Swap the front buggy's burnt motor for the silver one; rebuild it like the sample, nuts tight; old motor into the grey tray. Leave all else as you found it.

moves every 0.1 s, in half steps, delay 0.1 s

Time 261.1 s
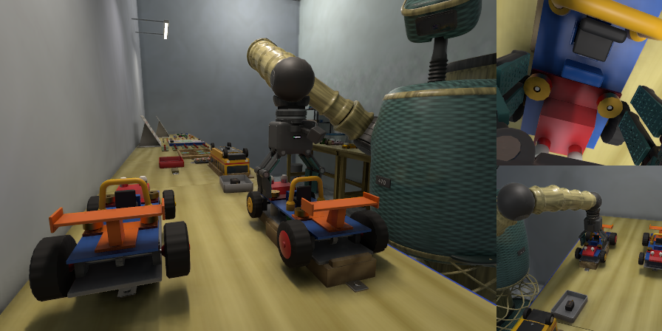C510 R518538388500600501405500468102e508444503

R521500496e504494496
R508500523e503496523
R493500541e500500542
R488500551e498500552
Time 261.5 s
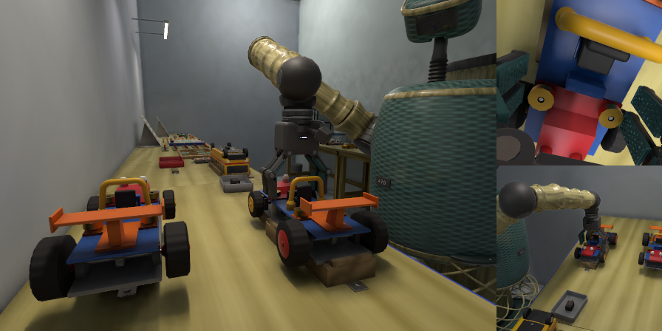C510 R519538390499600500405499468102e509443504

R487498549e500500548
R481498530e498504530
R480498505
R492500477
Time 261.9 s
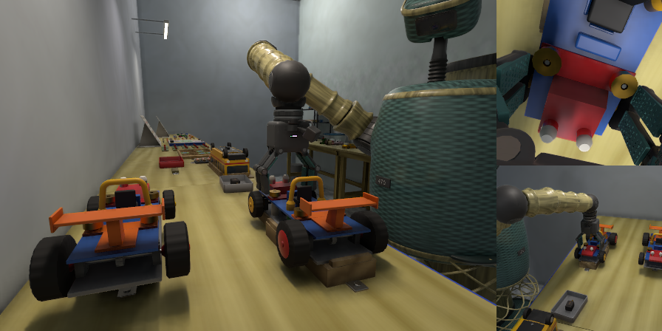C510 R516538396499600499405499468101e508444511

R507500456
R513500448e500500449
R513500451e500502452
R507500468
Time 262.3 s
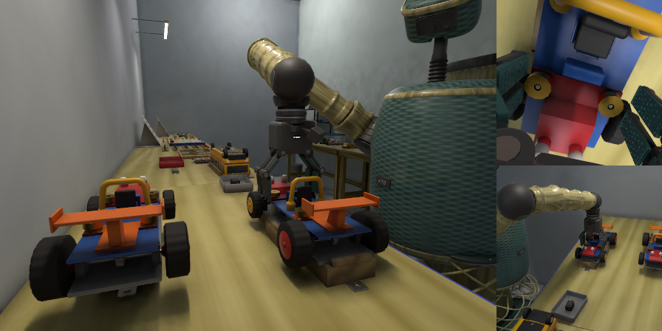C510 R518538387500600501405500468102e508444501

hold
hold
R497500497
R499500499
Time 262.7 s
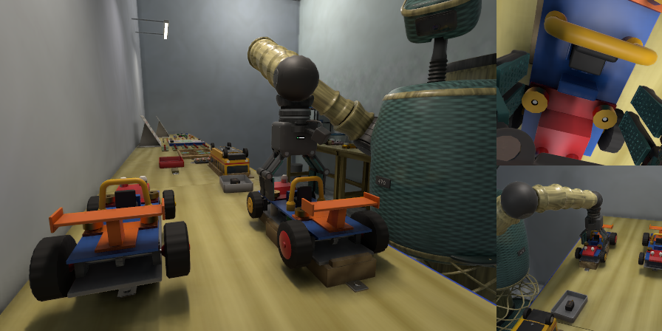C510 R518538385499600500405500469102e508444500

R501500504
R504496513499502501496
R506482511499508501500
R503468506500520500488
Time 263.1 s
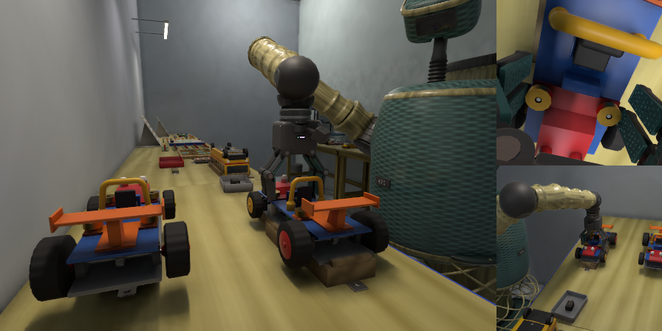C510 R519537387499600500405499470098e509443501

R504462501500540500500e523468503
R508468503500556500488e530462502
R513474507500564500500e535456502
R515478510500566500489e540454503
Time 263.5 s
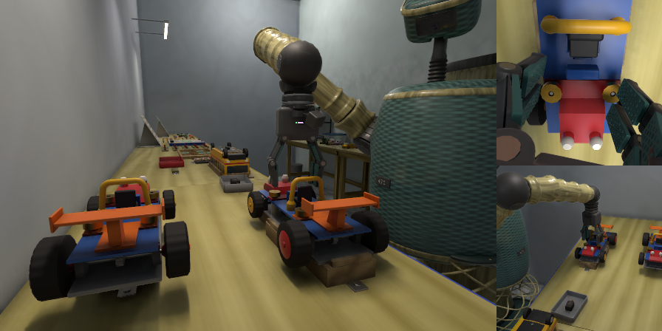C510 R520530388499600500400499503075e514436502

R518482513500564500500e542452503
R524486516500564500488e545452503
R530490519500566500500e548452503
R531494520500566500489
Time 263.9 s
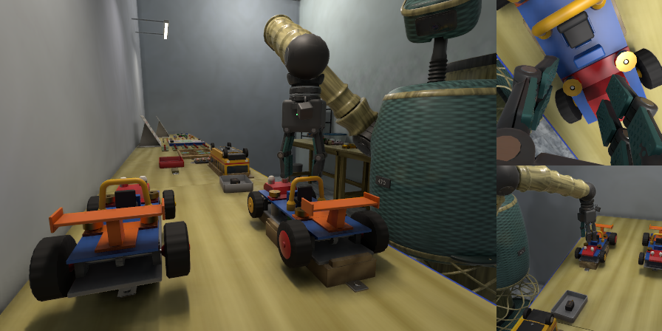C510 R526526392499600500417499556053e526423503

R530500519499564499500
R525506517499564499490e548458495
R517512511500560500500e543466486
R508518506500554500500e536474479
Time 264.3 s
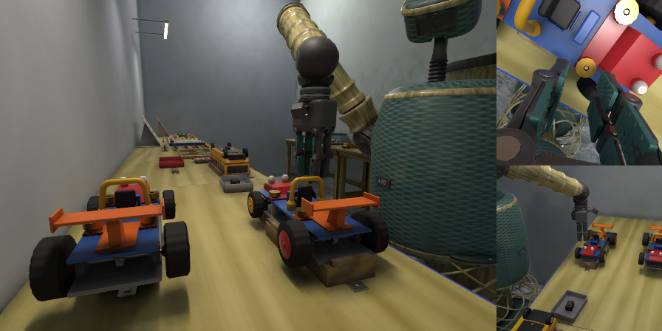C510 R531527395499600500447500585033e534416503

R504514501500534500500
hold
hold
hold
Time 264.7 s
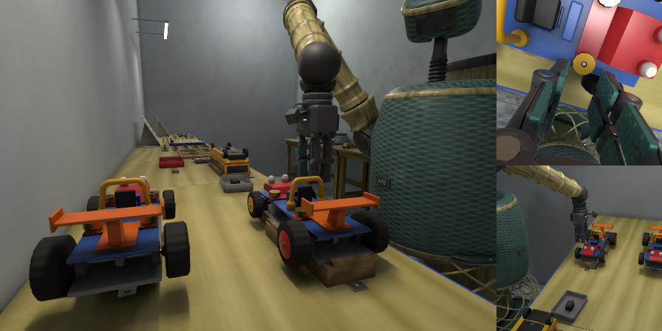C510 R531529395499600500466500594033e540412500

R500510500
R500520500
R501524499
R501520499
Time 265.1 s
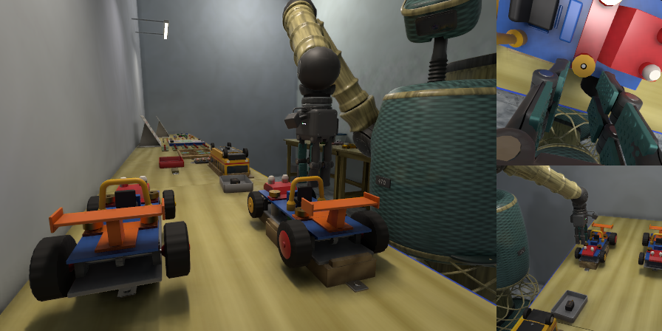C510 R531533395499600500465500594033e539412498

R500512500
R500506500
hold
hold
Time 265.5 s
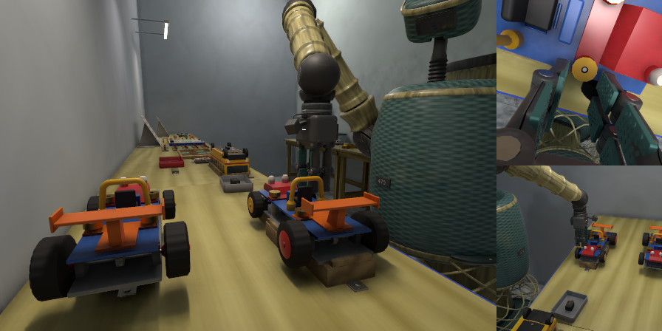C510 R531535395499600500465500594033e539413497

R500500500500500500468
hold
hold
hold
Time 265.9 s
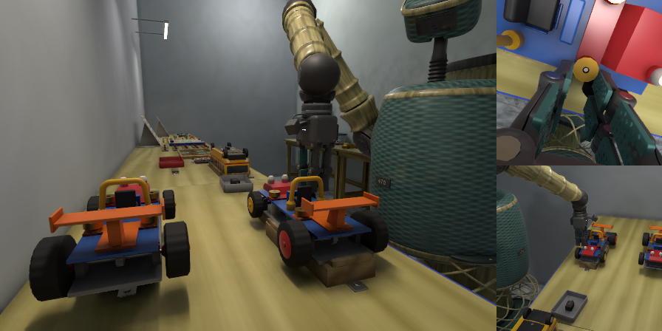C510 R531535395499600500465500594023e539413497

hold
hold
R500500497500510500500
R501500496500522500500e511494489
R500500494500526500500
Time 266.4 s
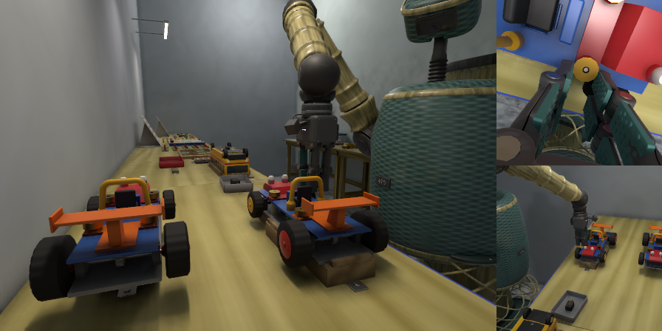C510 R532535395499600500468500595023e539412497

R500500494500524500500
R500500494500526500500
R500500494500528500500
R500500494500528500500
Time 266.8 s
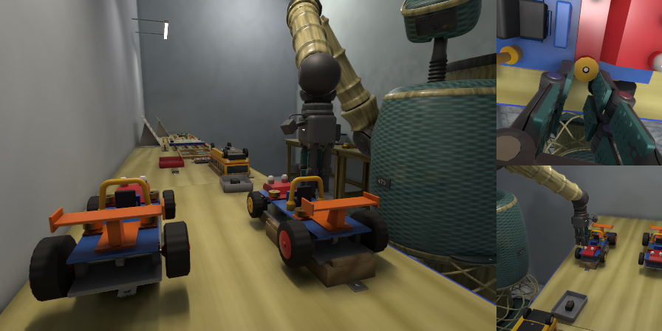C510 R532535394499600500487500599022e543410494

R500500494500526500500
R501500496499520501500e514492492
R500500497499514501500
R499500499500512500500
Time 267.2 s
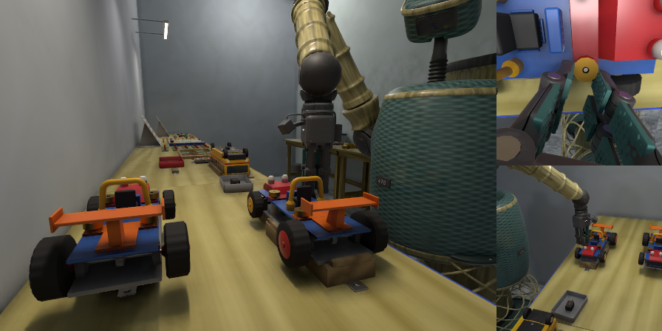C510 R532535393499600500505500600022e547408491

R499500499500512500500
R499500499500510500500
R499500499500510500500
R499500499500512500500
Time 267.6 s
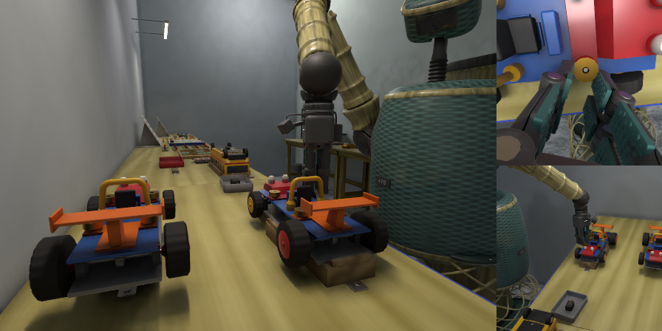C510 R532535393499600500511500599022e548407490

R499500499500512500500
R500500500500496500500
hold
hold
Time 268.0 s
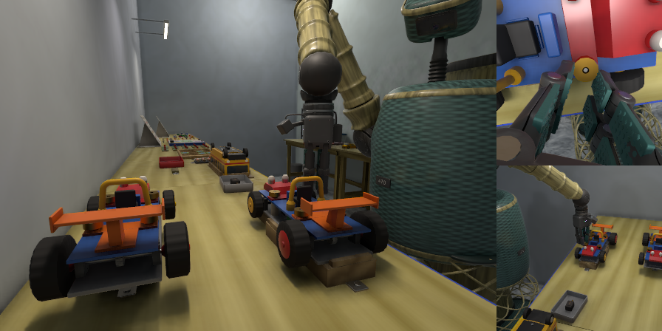C510 R532535393500600500513500599022e549407489

R500500500500500500500
hold
R500500500500500500510
R500500500500500500507
hold
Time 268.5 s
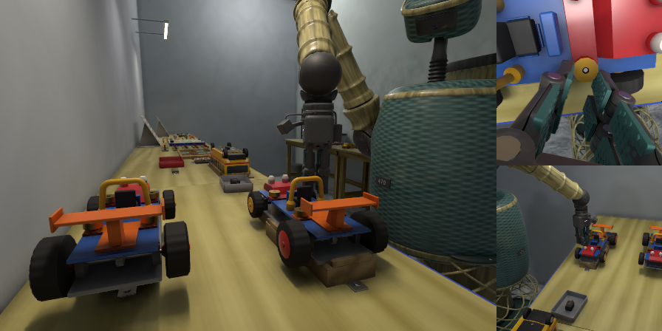C510 R532535393500600500513500599026e549407490

hold
hold
hold
R500478500500494500503
R496458499500484500500
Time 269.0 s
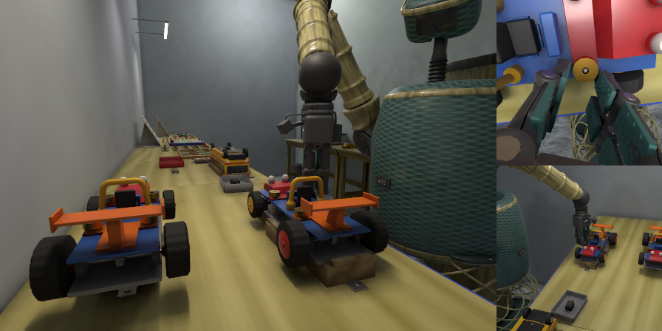C510 R532534393500600500512500599029e549407490

R476448493500466500500e470514535
R453452484500448500500e443534533
R425468475500438500500e425550521
R408486469500434500500e418560505
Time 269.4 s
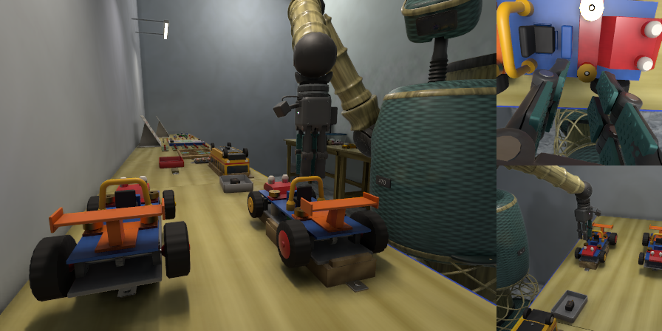C510 R527525391499600500488500599032e543410496

R408504470501434501500e419566495
R422518475501438501500e428564492
R452530485500450500500
R479534493499464501500
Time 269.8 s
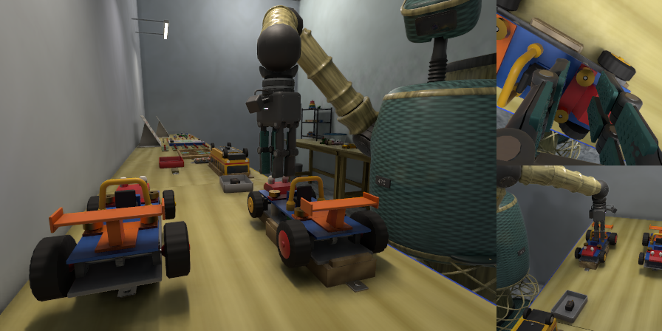C510 R508524385500600500443500582032e526423496

R497524497500482503500
R501508499
R501500499500500500500
R500500500
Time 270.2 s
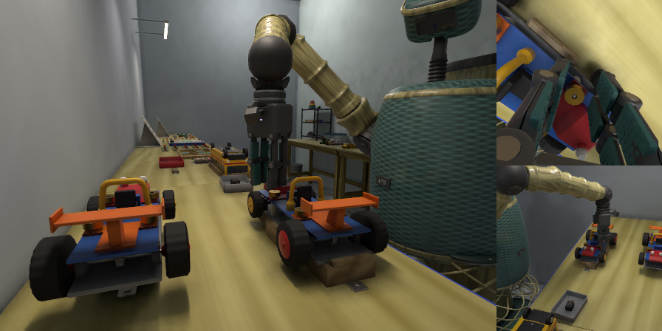C510 R506529384499600500431499572032e522428495

R499502501
R501510501
R501520501
R500524500
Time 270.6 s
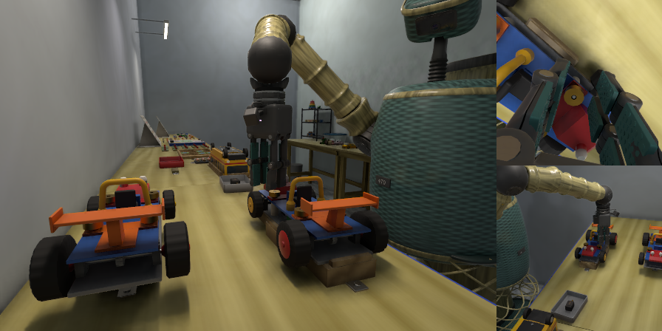C510 R505530384499600500431499572032e521428495

R500520497
R501512499
R500506500e494508503
hold
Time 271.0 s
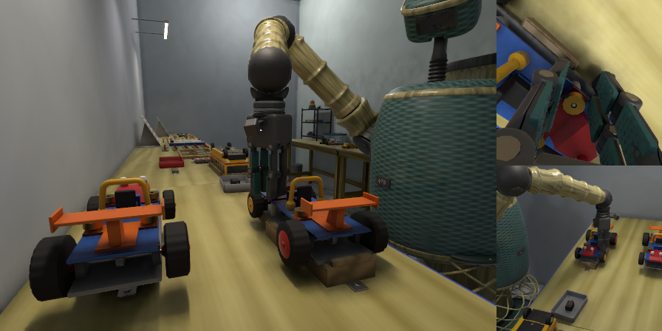C510 R506534384499600500431499572032e520429494

hold
hold
R501498499500500500468
hold
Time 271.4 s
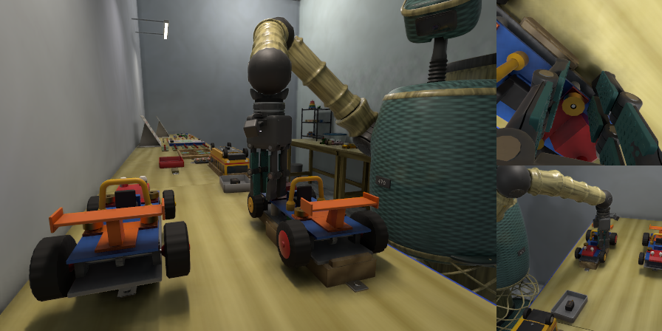C510 R505534384499600500431500572032e520430494

hold
hold
hold
hold
R499500501500510500500
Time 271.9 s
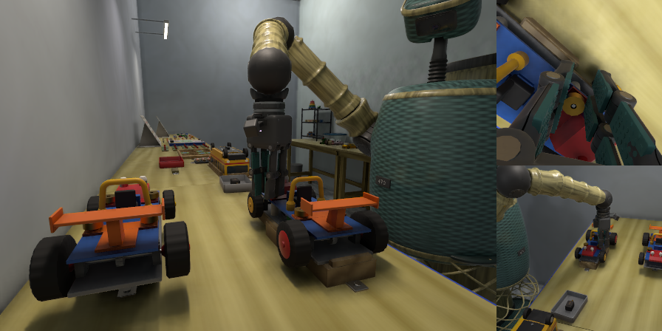C510 R505534384499600500431500572024e520430494

R497500503500520500500
R499500504500524500500
R499500504500524500500
R499500504500524500500
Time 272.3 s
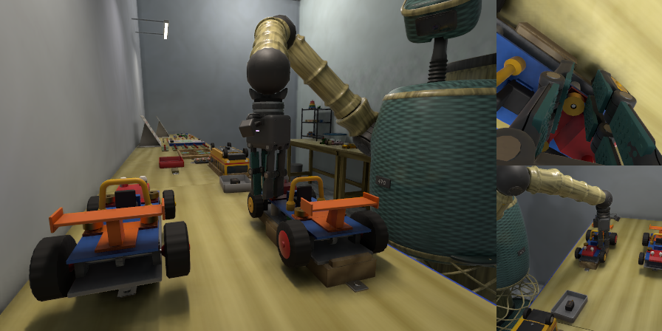C510 R505534385500600500440500580023e522428494

R497500503501524501500e510488496
R499500504501524501500
R499500504500526500500
R499500504500526500500
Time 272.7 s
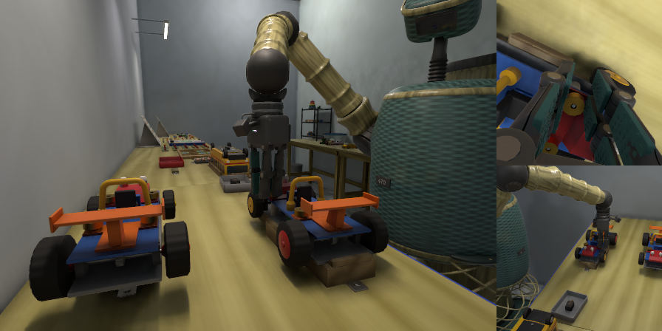C510 R504534386499600500457500590022e525425493

R499500504500526500500
R499500504500520500500
R500500500500498500500
hold
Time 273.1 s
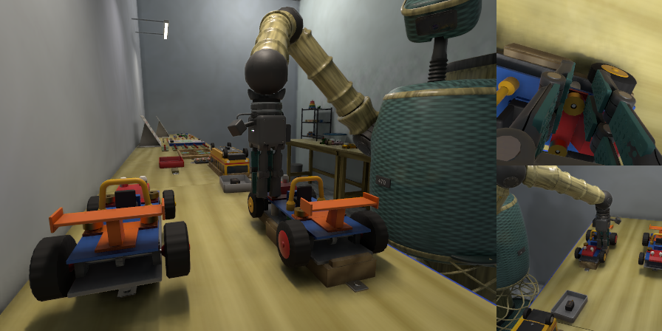C510 R504534386500600500470500595022e527423492

hold
hold
hold
R500500500500500500510
R500500500500500500507
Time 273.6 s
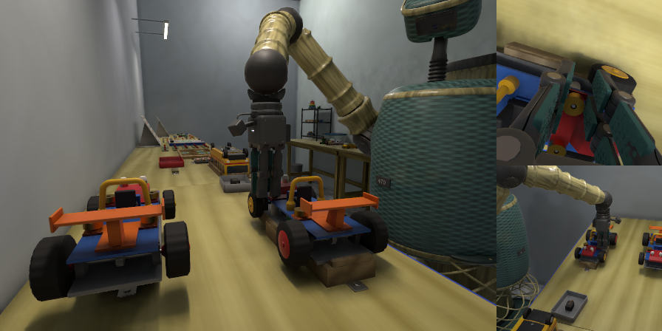C510 R504534386500600500467500594022e526423492

hold
hold
hold
hold
R501480499
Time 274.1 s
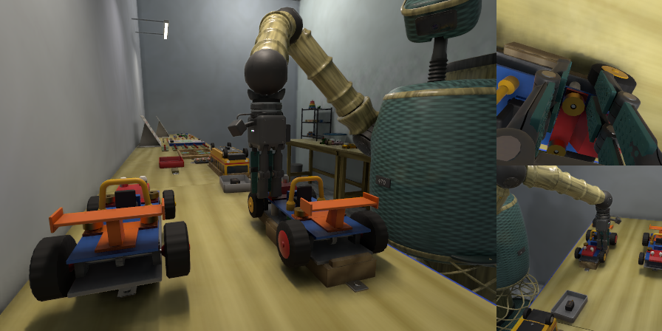C510 R504534386500600500467500594029e526423492

R504458499500500500521
R518436499e521478516
R535426496500500500539e530472519
R561426493e539466512
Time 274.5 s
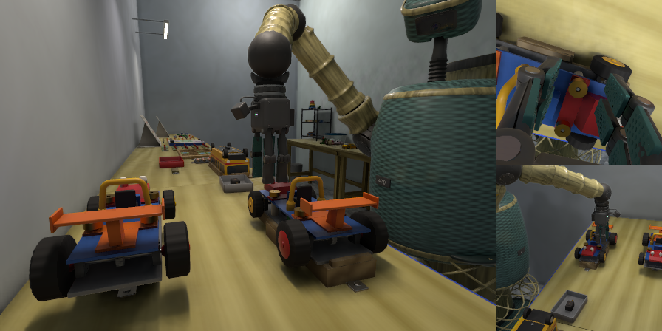C510 R508522386500600499467500594068e531419495

R581434491501500501522e547462507
R589440488e548462503
R589442491501500499525
R582446492
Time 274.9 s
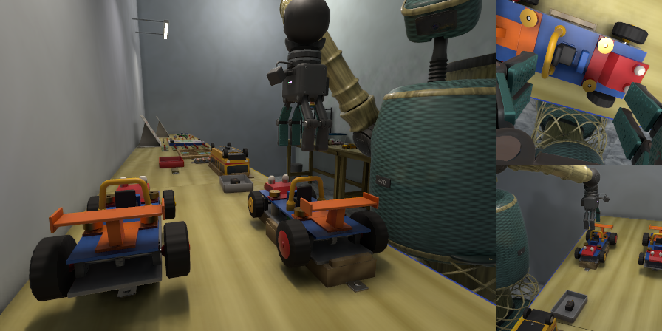C510 R526508384499600500467500594100e542410496

R575450491500500500512
R555464493e525484503
R533478496e510494504
R513492499e501498501
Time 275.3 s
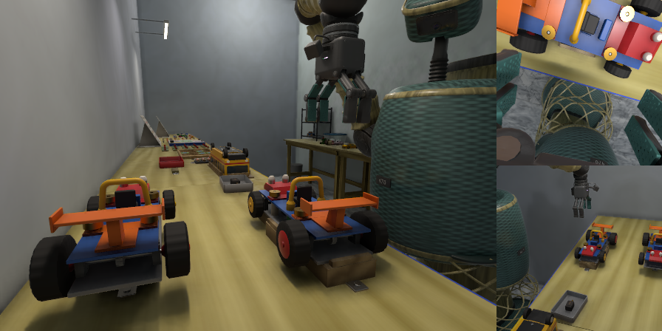C510 R538500382498600500467499594112e549406497

hold
R501498499
hold
R500500500
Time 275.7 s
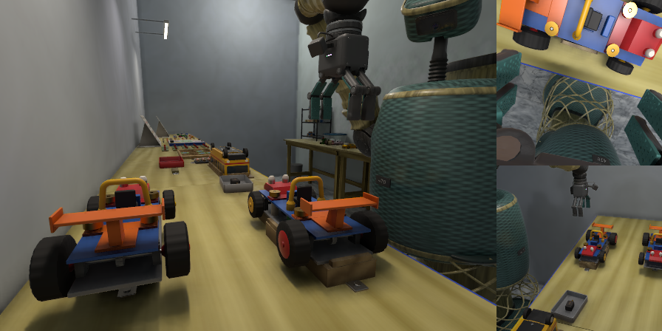C510 R539500382499600500467500594112e549406497

hold
hold
hold
hold
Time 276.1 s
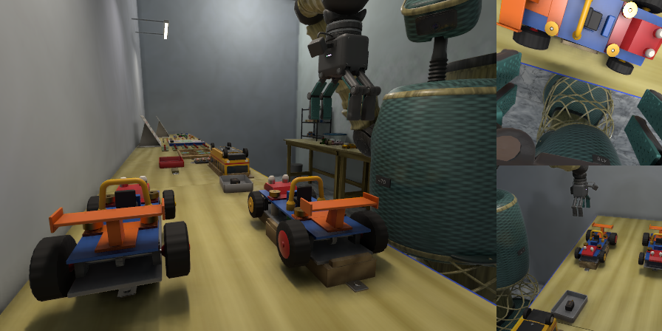C510 R539500382499600500467500594112e549406497

hold
hold
hold
hold
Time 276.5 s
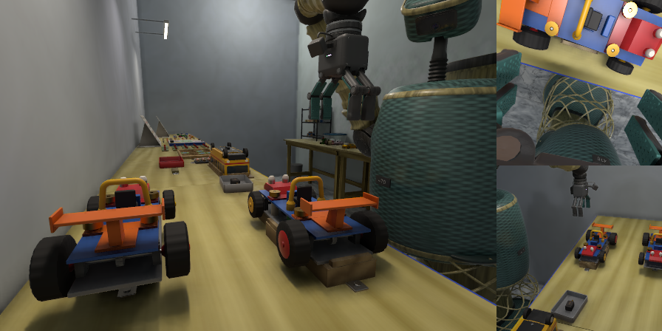C510 R539500382499600500467500594112e549406497

done
